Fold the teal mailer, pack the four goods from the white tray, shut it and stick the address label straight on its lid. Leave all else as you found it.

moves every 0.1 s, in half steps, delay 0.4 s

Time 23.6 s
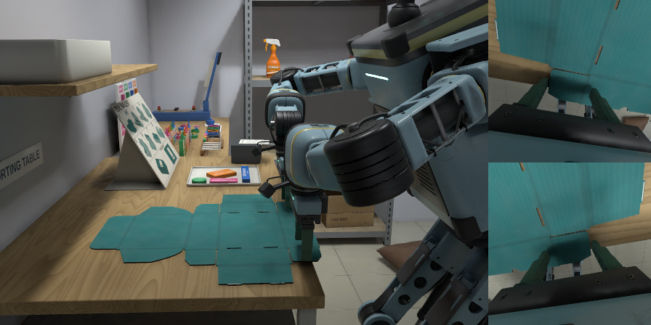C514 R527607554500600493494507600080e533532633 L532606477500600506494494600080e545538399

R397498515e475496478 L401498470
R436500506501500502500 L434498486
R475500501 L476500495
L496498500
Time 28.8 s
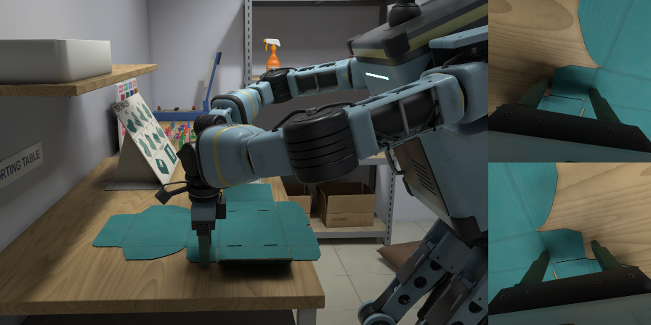C514 R475610557500600493494507600080e523532617 L480610478500600507494493600080e530537419

R502502487 L499502510
R501498474 L497500518
R501498474 L498500520
R501498486 L499498514
R502494487 L500494512
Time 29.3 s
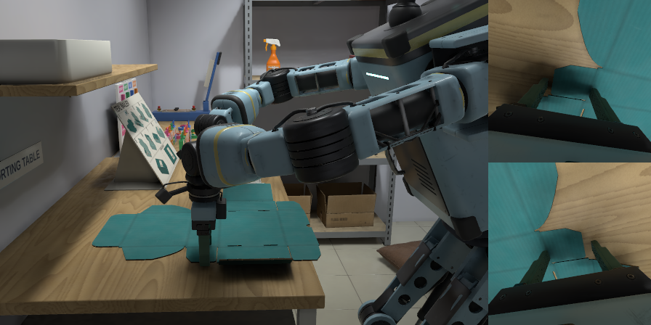C514 R475610557499600493494507600080e523532617 L480610478500600506494494600080e530537419

R502488487 L500490512
R502482487e497486499 L500482512
R503476486 L501476513
R503470482 L501470518
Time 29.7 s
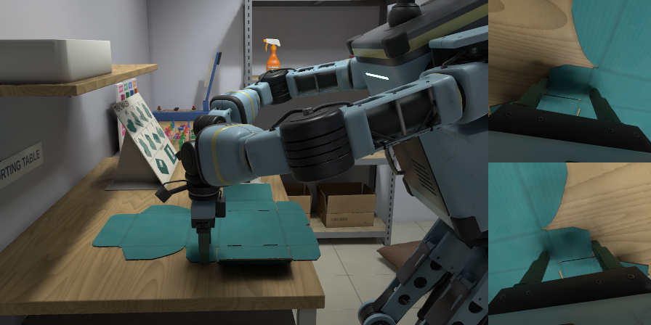C514 R475610553500600494495506600081e522532615 L480610480500600506494494600081e529537421

R504466479 L501466521
R503462473 L500462528
R504464467 L499464533
R504466463495500499500 L498466540505500501500
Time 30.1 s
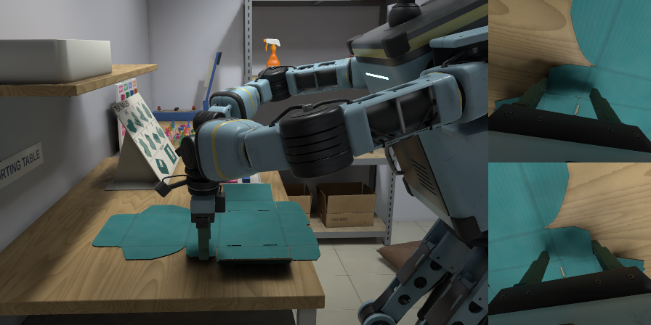C514 R475606553499600495495505600081e521529615 L480606480500600505494495600081e529535421

R503470459492500498500 L498470543508500502500
R504476456486500499500 L498476548514500501500
R505480453481500500500 L497480550521500499500
R505484453473500497500e502506503 L497486550529500501500
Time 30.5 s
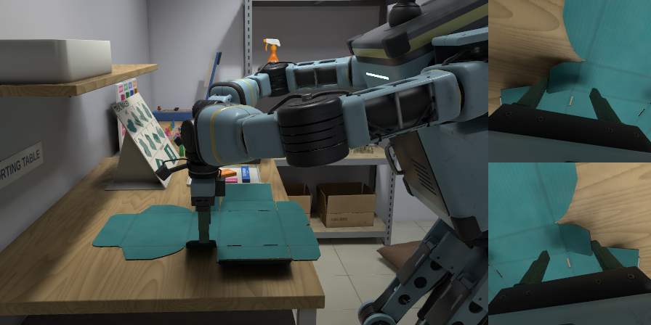C514 R475598549499600494495506600081e520526613 L480598484500600505494495600081e527532423

R503490454467498496490 L498492548532500502490
R503500459466500497500 L498504540534500503500
R502510464467500499483 L498516536534500503475
R501526474474500499500 L497530527529500501500
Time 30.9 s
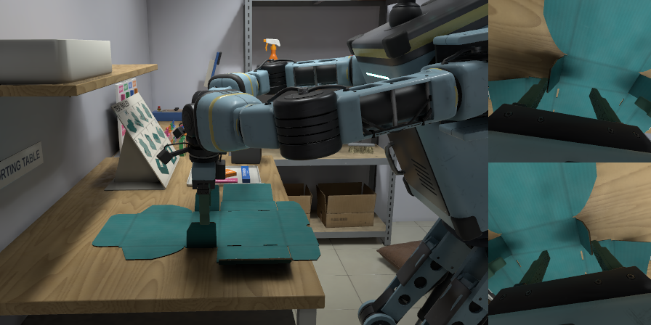C514 R476591540500599486495514599080e519525611 L479591493499599513494487599080e526530426

R500538481478500499482 L500538519522500501482
R500550493486500499500 L500548507514500501500
R499552503493500500492 L500552500507500500492
R499546505 L501546497
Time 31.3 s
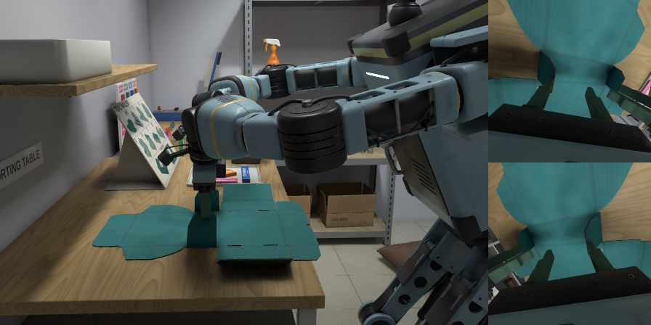C514 R476591531501593463494537593056e521530614 L479591502498593536494464593056e528535423

R499536503 L501536497
R501520502e499504498 L501520497
hold
hold
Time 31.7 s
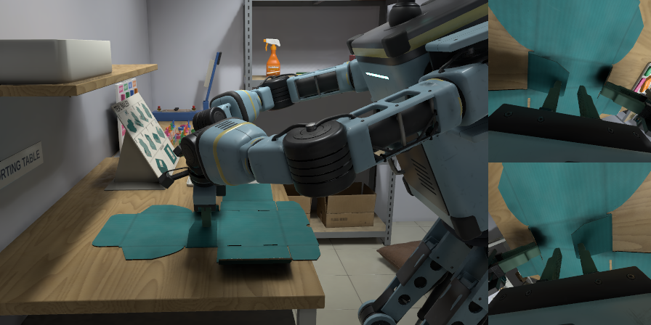C514 R476600529502588453495547588031e523538614 L478601505497589546494454588032e531543423

R501494502 L501498497
R508468505 L509470495
R518442510500498500469 L516444493
R542444524506480506500 L524452493491504501500e497464483
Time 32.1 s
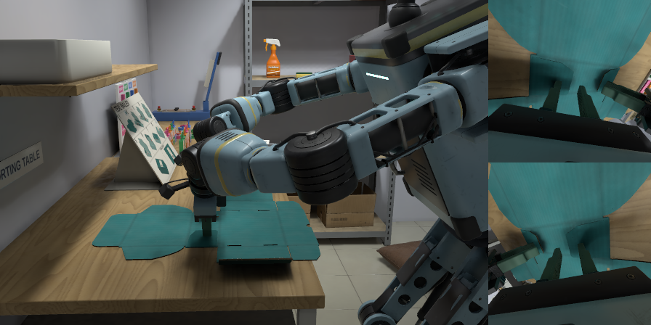C514 R477605529502588453494547588031e523540614 L479605504497589546494453588032e531546423

R566464537513460513500 L529480490482508501540e492468495
R579480535516444519500 L530492492479510501540
R584492527519434521500e506472522 L530496492478510499540
R588502515520430523500e500476507 L529498490478508499540
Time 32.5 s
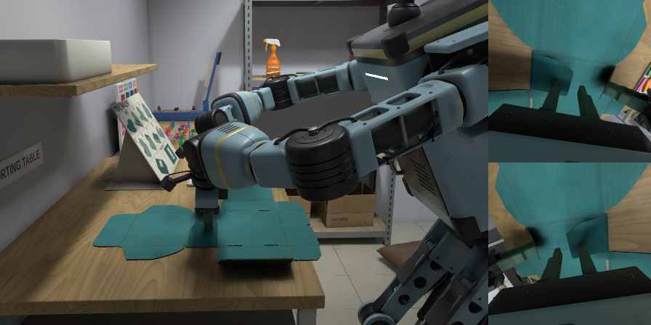C514 R478598530502588453494547588023e524537617 L480599503497589546494454588032e532543420

R591510504520430523500e494484494 L531504489479508501540
R590514498521430520500e488488484 L526512489479510501500
R590516495521430520500e485492474 L523522491477510500500
R589516496520432523500e482492466 L515524494477508500500
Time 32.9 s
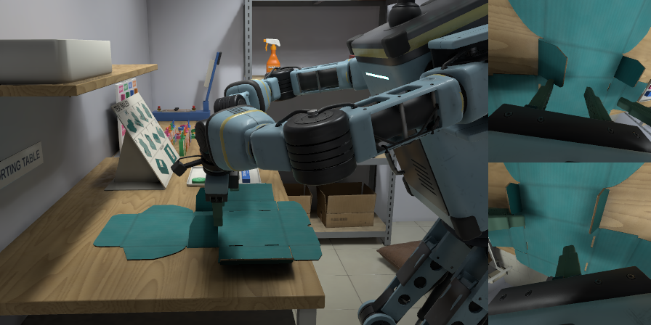C514 R495593537506594466454533583000e527530625 L487596501499594533501467594066e530537420

R590518498520432523500e478492459 L511528496479508501500
R590518498521432520500 L510532494479508501500
R587520495520436523500 L509530495479508501500
R578538493513462530500 L504528500487506501500
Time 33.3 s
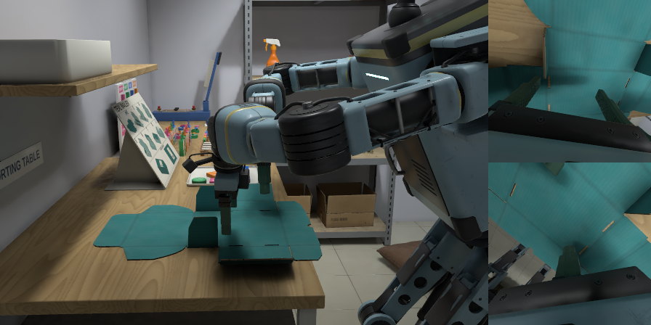C514 R514595537503599484414511550000e525527622 L493598499500599517508484598106e528535422

R562558491503488536500 L502528503
R534562491499500538500 L499528503
R509556495498502536500 L500528500
R497536499497500523500 L500518500
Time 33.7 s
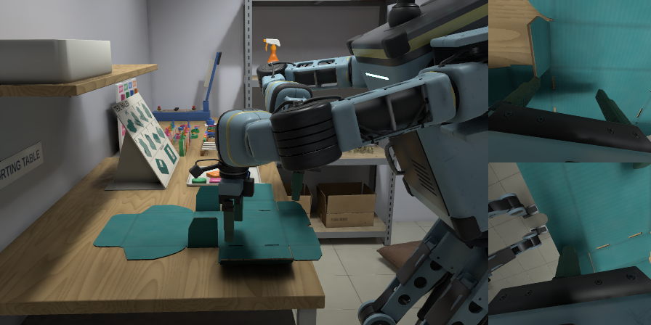C514 R534599536490599498401490500000e519527610 L495605498500600501514499599106e526535429

R496516500498500508500 L502518499
hold
R498500501500500500500 L502518499
hold
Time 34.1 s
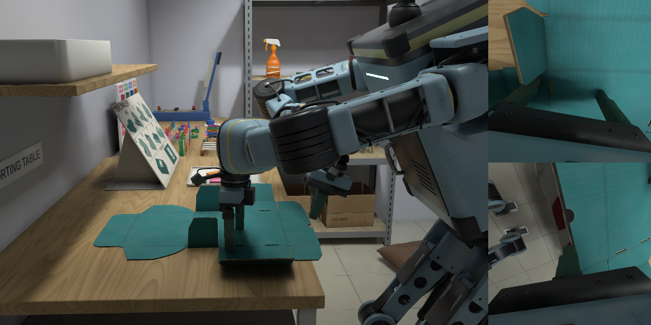C514 R542612535463593499407462495000e518541596 L495610498500600499515501599106e526537431

hold
hold
R497500499
R496500500
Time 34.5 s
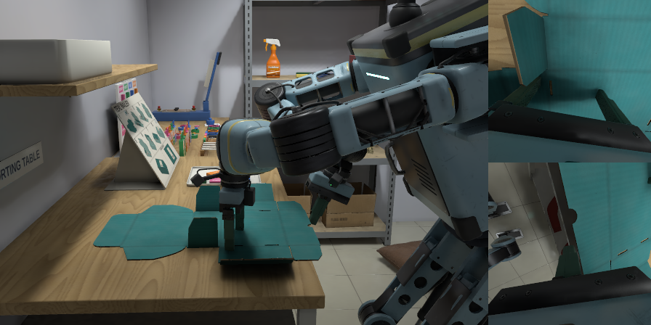C514 R542614535459591498409459495000e519543595 L495610498500600500515500599106e526537430

R496500500
hold
hold
R492502498
R486502497e496488498
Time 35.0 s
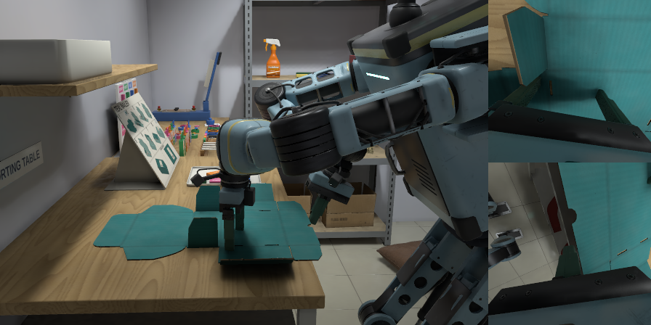C514 R542614535459591498409459495000e519542595 L495610498500600500515500599106e526538430

R489494497
R493482500
R490472499
R487464498
R479456496499500505500
